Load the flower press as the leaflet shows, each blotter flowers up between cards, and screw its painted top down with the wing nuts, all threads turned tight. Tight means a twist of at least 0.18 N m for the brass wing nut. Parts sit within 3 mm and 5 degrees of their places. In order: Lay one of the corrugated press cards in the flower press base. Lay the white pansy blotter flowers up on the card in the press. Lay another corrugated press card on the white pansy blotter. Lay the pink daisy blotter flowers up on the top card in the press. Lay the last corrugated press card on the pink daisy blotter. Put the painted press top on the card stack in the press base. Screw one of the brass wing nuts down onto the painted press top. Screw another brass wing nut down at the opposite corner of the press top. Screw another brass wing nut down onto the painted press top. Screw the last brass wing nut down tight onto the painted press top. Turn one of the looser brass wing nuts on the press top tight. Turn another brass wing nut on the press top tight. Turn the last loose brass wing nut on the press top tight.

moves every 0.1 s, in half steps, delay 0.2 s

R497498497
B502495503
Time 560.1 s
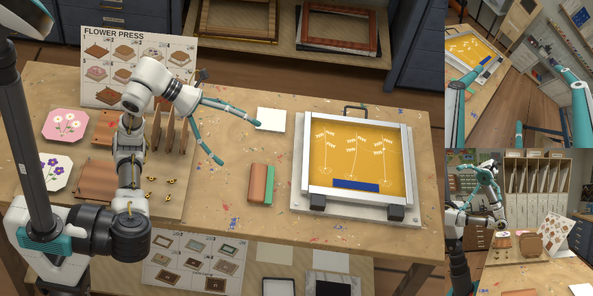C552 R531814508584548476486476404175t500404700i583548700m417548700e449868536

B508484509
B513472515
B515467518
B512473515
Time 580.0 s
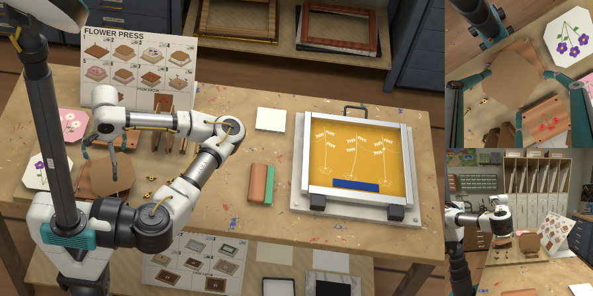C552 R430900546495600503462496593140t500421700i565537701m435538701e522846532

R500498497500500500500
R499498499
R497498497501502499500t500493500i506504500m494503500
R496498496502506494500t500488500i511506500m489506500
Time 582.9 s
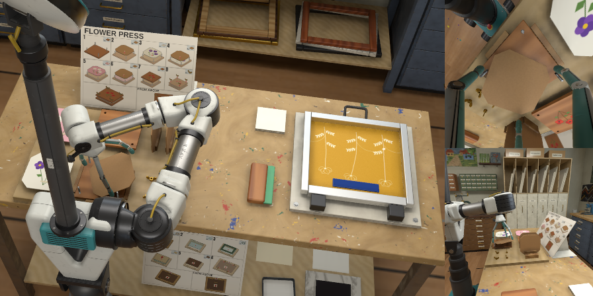C552 R431908544523597512483492598175t500406700i582547700m419547700e504826539

R493502493504526498500t500499500i499500500m500501500
R491502492504532496500t500505501i494497502m506497502
R491502492504532496500t500497498i505503497m495503497
R493502493503528497500t500502500i496498500m503498500
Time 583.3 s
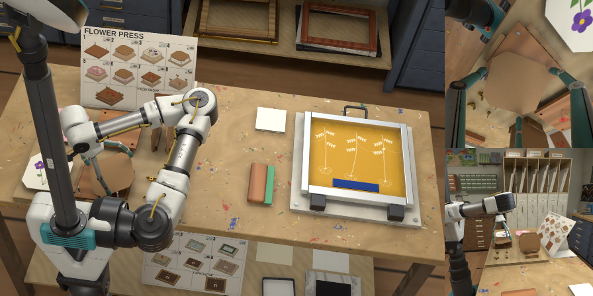C552 R430909543525596511492490599161t500411701i574543702m425543702e503825539

R494504495501520499500t500508502i489493502m511493502
R498508496501512499500t500498499i504502499m496502499
R501514499
R501516499
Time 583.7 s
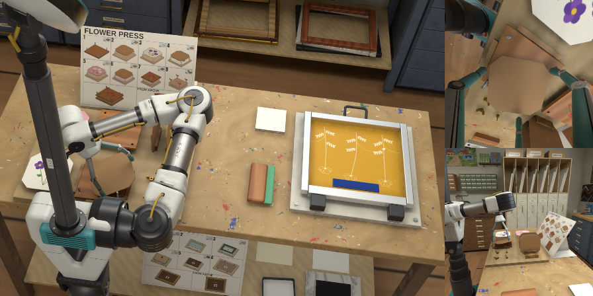C552 R430909542528596508509489599154t500414702i570541702m429541702e499825540

R503516500i503502499
R501512499
hold
R500504500
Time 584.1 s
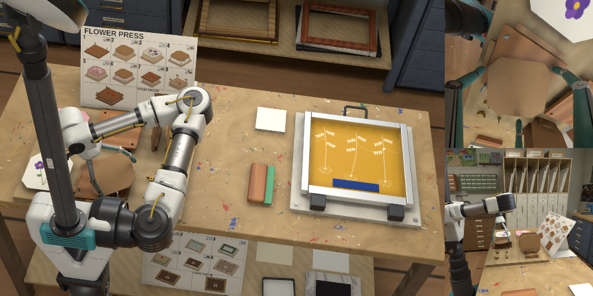C552 R430912542529595508511489599170t500408699i579545700m420546700e499827540

hold
hold
R499500499t500503500i498500499m502499499
R499500499t500509500i493497500m506496500
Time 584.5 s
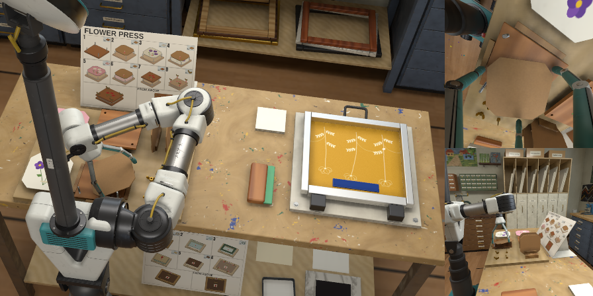C552 R430913542528596508511488599170t500408699i579545700m420546700e500827540

Rt500512500i490495500m510494500
Rt500503501i495497501m504498501
Rt500508503i487492504m512493504
Rt500515504i478487505m522488505
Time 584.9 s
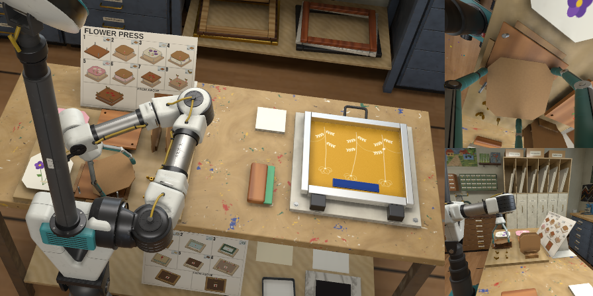C552 R430913542528596508511488599159t500416699i575544699m425543699e500827540

Rt500518503i475485505m524487504
hold
Ri474485505m524488504
Rt500516502i475485504
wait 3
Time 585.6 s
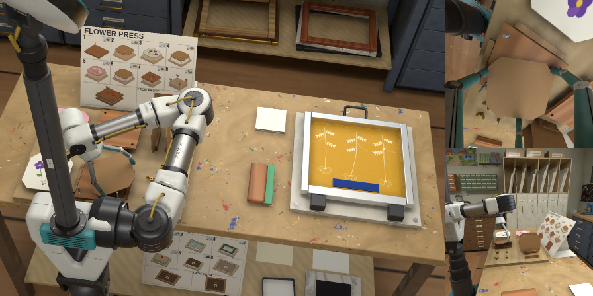C552 R430913542528596508511488599157t500417700i574544700m426542700e500827540

R499496499
R499494499500500500500
R499488499499500504500t500515503m524489504
R500482500498502509500
R501476499497504516500
R503474500494508522500
R501472499493514526500
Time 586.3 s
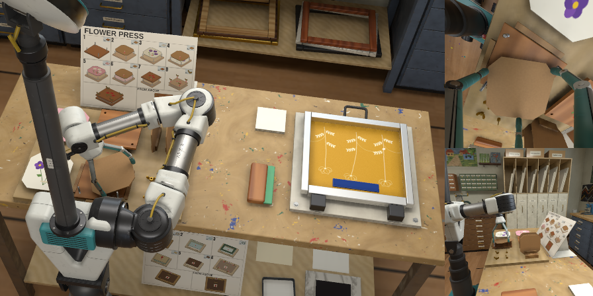C552 R431911542525597507512490599157t500417700i575543700m426542700e503827539

R499472499493520529500
R497474497494528527500
R494478498496532523500i474486505m524490504
R493482496498536517500
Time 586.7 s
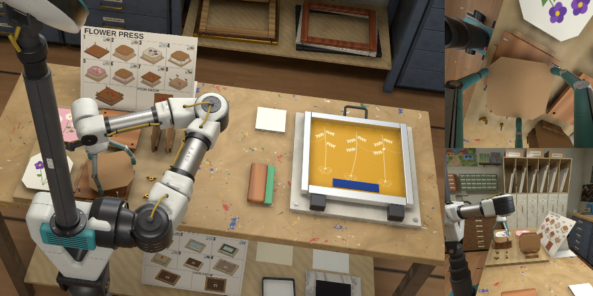C552 R430907542510600502523496597157t500417700i575543700m426542700e514828535

R490488496498538511500
R490492496499536507500
R488494495500534503500
R490496496500526500500
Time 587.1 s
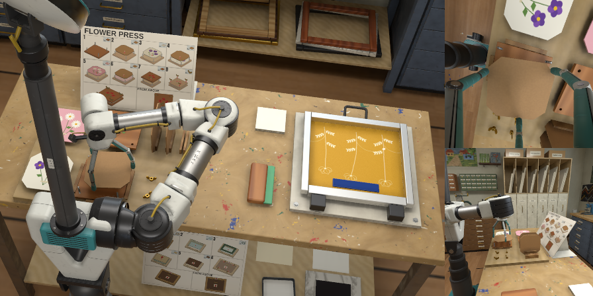C552 R429905542502600500541500591157t500418700i575544700m427543700e518829533

R493498496500520500500
R494498498t501515502i473486504
hold
hold
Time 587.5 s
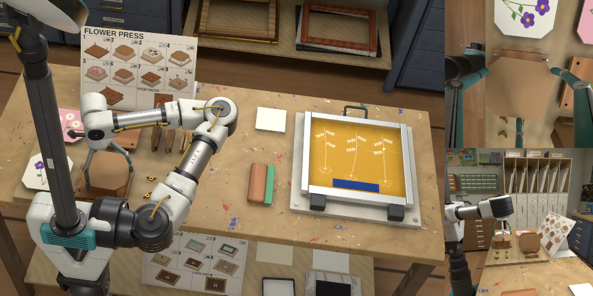C552 R427904541501600499554500584157t500418700i575544700m427543700e517828534

hold
R487502496501500499500
R477508496
R474512496
R479516497501502499500e485500508
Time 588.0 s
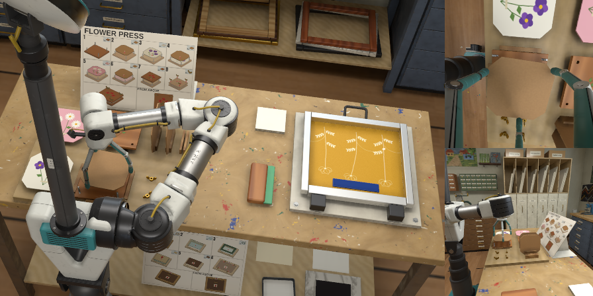C552 R427904541501600499555500584157t500418700i575544700m427543700e517828534

R487518496e493504505
R494520498t501514503i473487504m525490504
R497522497
R497526497
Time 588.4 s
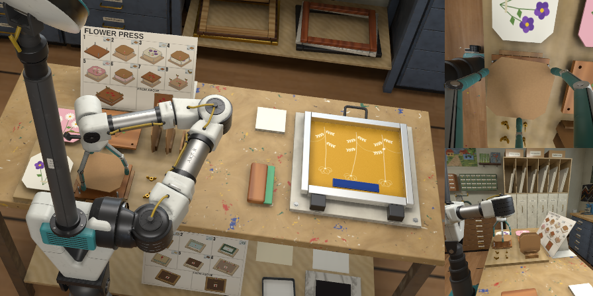C552 R424907541502600500555499583157t500418700i575544700m427543700e513829536

R497530497501498501500
R497534497
R499530499500496500500
R500526497500496500500t501514502
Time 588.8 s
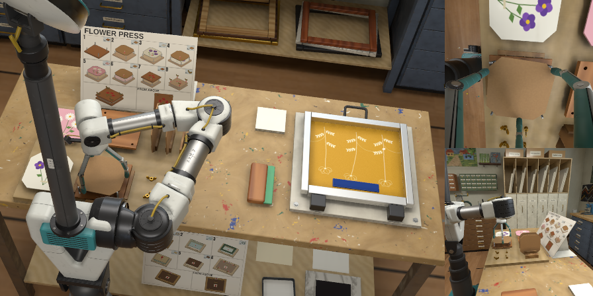C552 R423911541502600500556499583157t500418701i575544700m427544700e513831536

R497516497500496500500
R497508497t501514502
Rt501514502
Rt501514502
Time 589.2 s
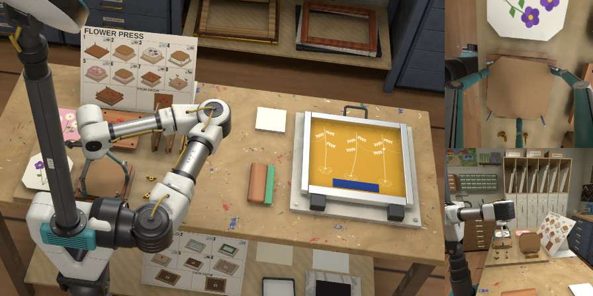C552 R424916541501600500554499584157t500418700i575545700m427544700e513835536

Rt501514502
Rt501514502
Rt501507502i487493503m513495503
R499496499t500500501i500500501m500500501
R499494499t500499500i501500500m499500500
Rt500499500i501501500m499500500
R499486499t500498500i501501500m499501500
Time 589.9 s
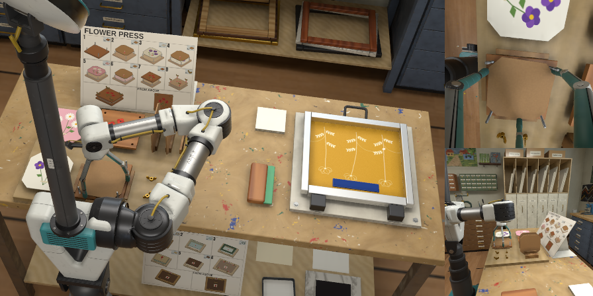C552 R424916541501600500553499585160t500417701i576546700m425545700e513835536

R499472499t500497500i502501500m498501500
R496454499t500490500i506502500m494503500
R493440499t500490499m494503499
R484438499501496499500
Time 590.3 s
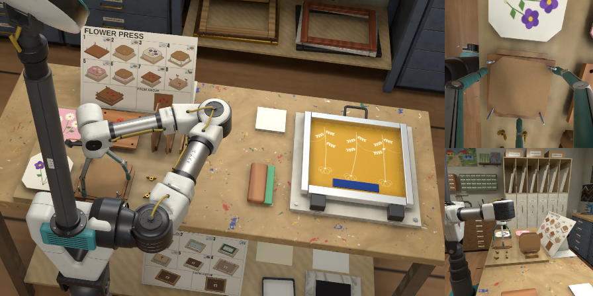C552 R424914541501600500553499585166t500413700i579547700m423546700e514834536

R472446502501490499500m498500500
R459462504499480499500t500499500
R449478506499470499500
R445490505500460500500
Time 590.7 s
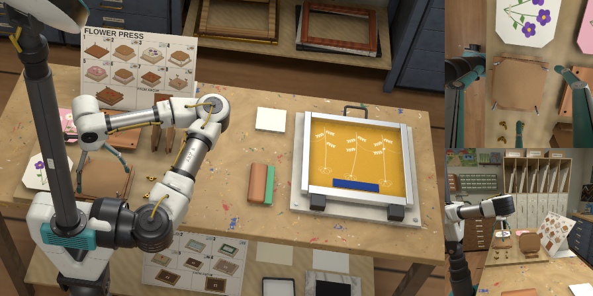C552 R420904541501600501549499587175t500404699i583548699m416548700e510827537

R441496506500456500500
R441498506500452500500
R438500506499452501500
R438500506499450501500
